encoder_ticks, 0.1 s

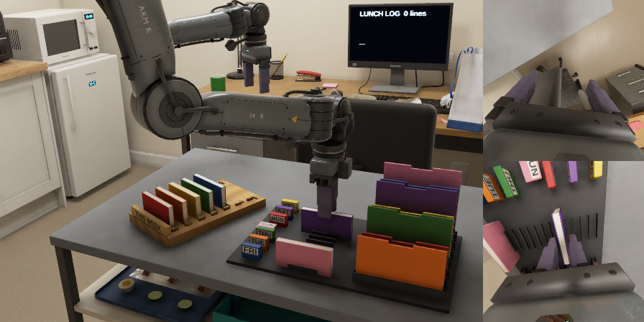R joints 4 4 -3 79 -31 -82 84, 435 -220 911, 0 0 -100, 77 63 0, 25. L joints 23 4 11 75 0 -99 -11, 555 350 1048, 0 0 -100, 0 100 0, 94. Torso joints 689. Base. Camera -128 -1056 1410, 38 85 -36, 91 -42 -4
2092,2095,2018,2948,1695,1116,3001,25,2310,2099,2168,2903,2046,926,1920,94,689,0,0,2048

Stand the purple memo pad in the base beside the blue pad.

2098,2105,2001,2920,1709,1143,3001,9,2310,2099,2168,2903,2046,926,1920,94,689,0,0,2048
